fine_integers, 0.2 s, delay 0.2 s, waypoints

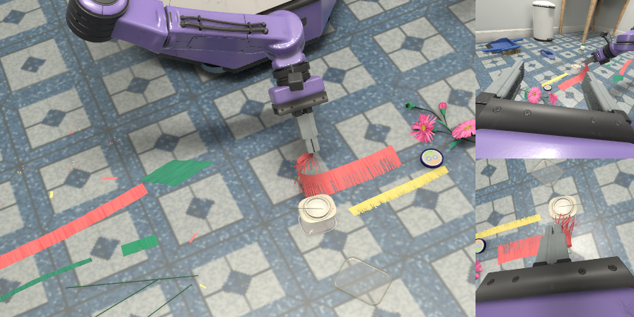R 558 -78 124, 69 -8 -72, -11 -99 1, 1. L 403 337 280, 74 -67 -7, -68 -73 -9, 94. Camera 1320 -457 1244, -57 18 -80, 41 91 -9
55837,-7753,12419,28681,-1582,11524,121,40299,33652,27990,18547,-8154,17893,9400

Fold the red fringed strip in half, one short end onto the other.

55832,1349,10247,28833,-1430,11433,0,40280,33649,27999,18540,-8164,17897,9400
